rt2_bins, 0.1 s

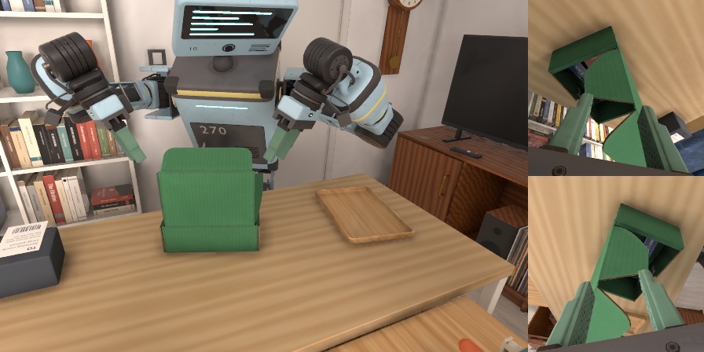R 615 -67 240, -8 42 -90, -71 -66 -24, 45. L 560 219 241, 8 -43 -90, 90 -36 25, 46. Base. Camera 1199 280 494, -89 -12 -43, -14 99 2

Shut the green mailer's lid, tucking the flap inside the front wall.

0 128 133 118 128 128 128 150 130 124 118 128 128 128 148 128 128 128
